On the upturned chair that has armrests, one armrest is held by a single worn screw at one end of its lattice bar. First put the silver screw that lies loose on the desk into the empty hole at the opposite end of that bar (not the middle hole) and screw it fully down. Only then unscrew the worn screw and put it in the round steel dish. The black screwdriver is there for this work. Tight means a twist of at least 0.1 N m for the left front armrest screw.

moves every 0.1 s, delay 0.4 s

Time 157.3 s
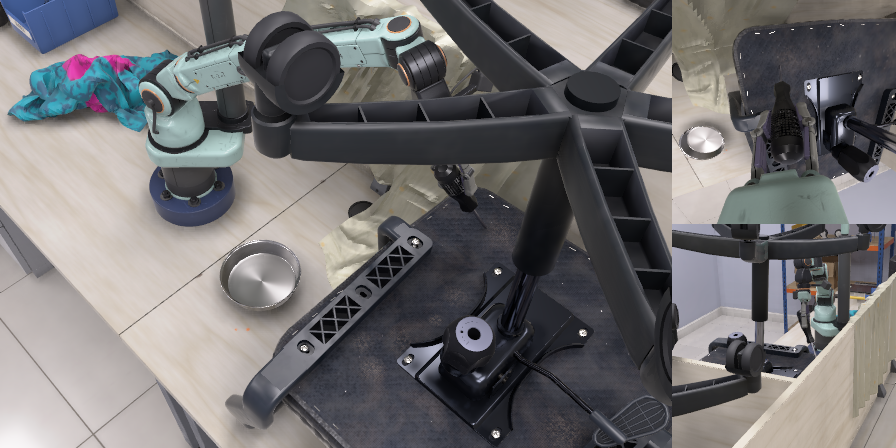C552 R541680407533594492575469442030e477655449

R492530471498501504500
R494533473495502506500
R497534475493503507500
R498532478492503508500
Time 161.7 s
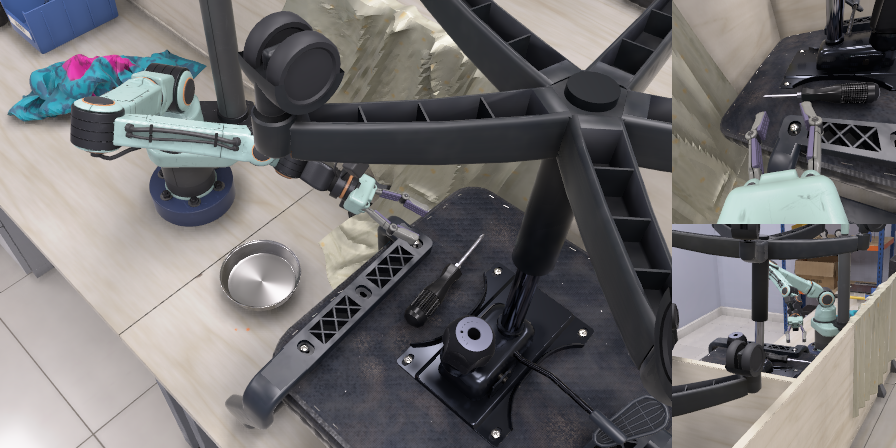C552 R528697404591527468466501406042e419660417

hold
hold
R500504500500500500480
R500507500
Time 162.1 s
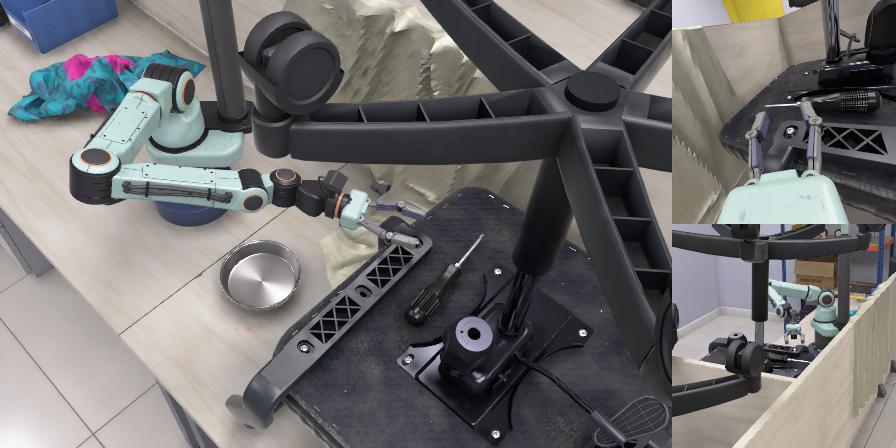C552 R527699403594507468468500405042e415678410

R499510500499499499500
R499511500e498516497
R499511499e499515497
R500509499e499512498
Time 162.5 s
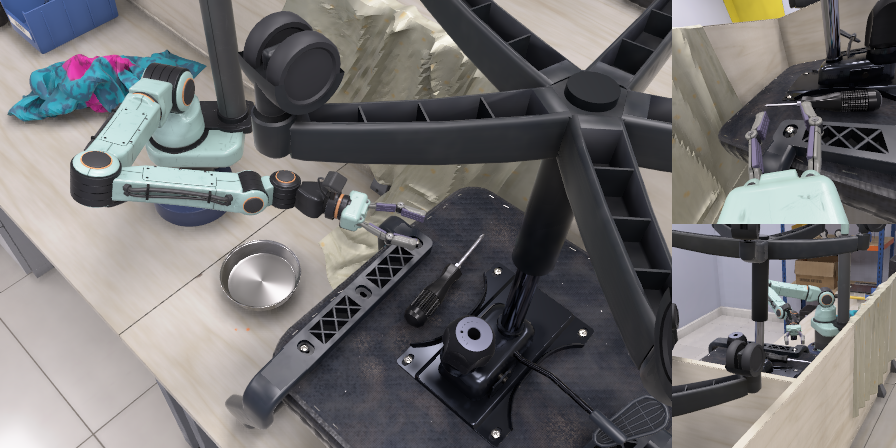C552 R527700403594507468468500405042e415679409

R500507500
R500506500
hold
hold
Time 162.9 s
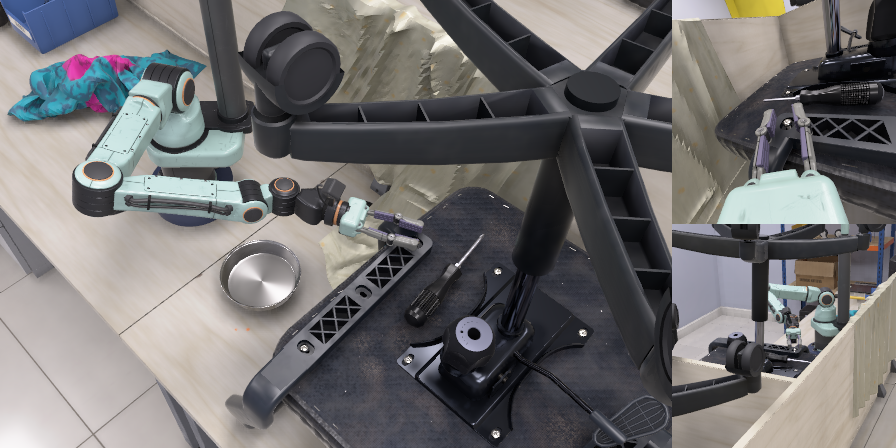C552 R527704403595506469469500405022e415684408

hold
R500501500500500500485
hold
hold
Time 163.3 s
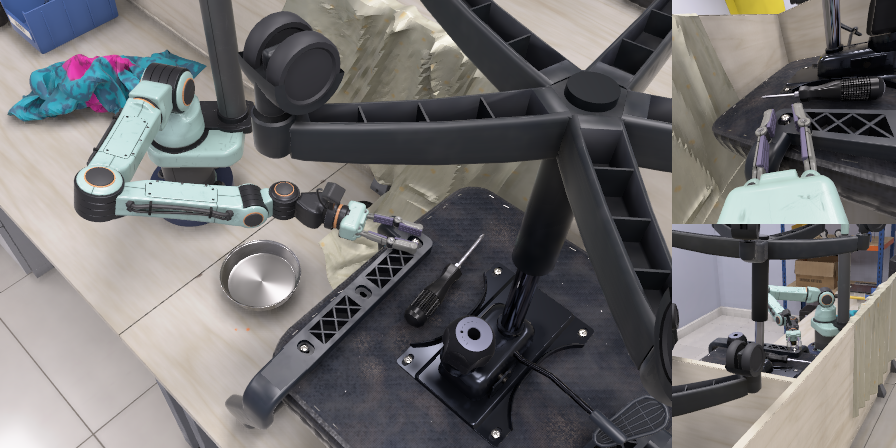C552 R527705403595506469469500405022e415685408

hold
hold
hold
hold
hold
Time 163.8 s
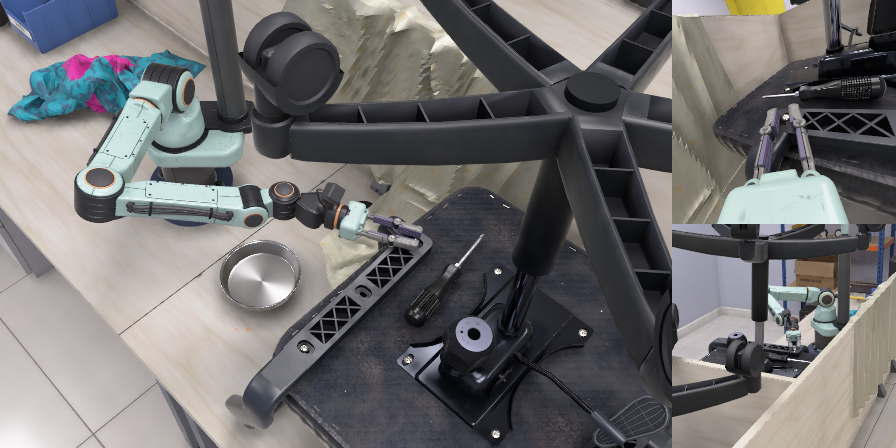C552 R527705403595505469469500405011e415686408

R500500500500495501500
R500499499500489501500
R499499499500485501500
R499499499500483500500
R499499499500483500500
R500499499500483500500
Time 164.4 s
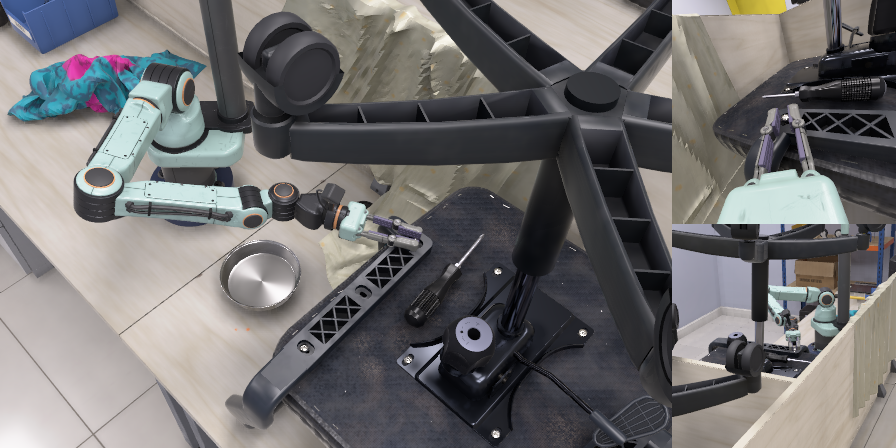C552 R527705403596506473473500404011e414685408

R500499499500483500500
R500499499500484500500
R500499499500488500500
R500498500
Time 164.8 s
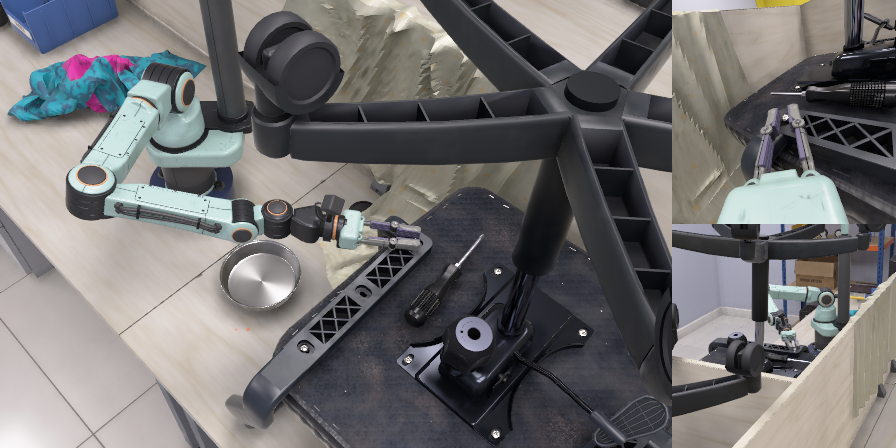C552 R527705402599506491491500400011e412685409

R500496500
R500492500
R500488500
R500483500
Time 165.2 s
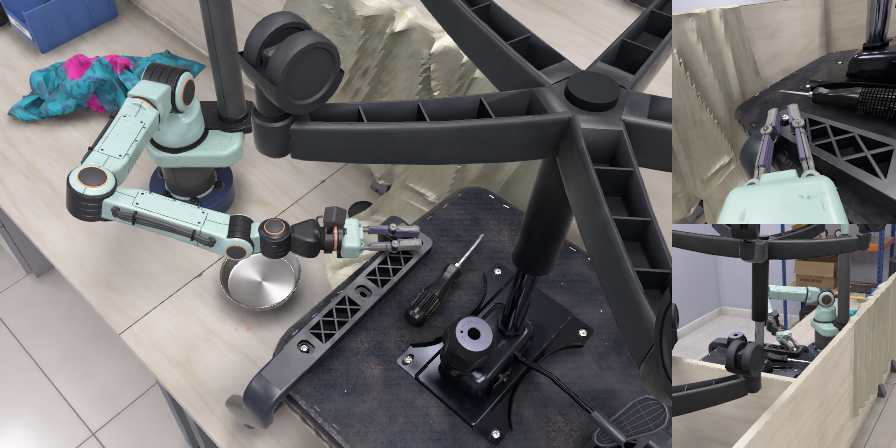C552 R527704402600506506506500400011e412686408

R500478500
R500474500
R500474500
R500477500
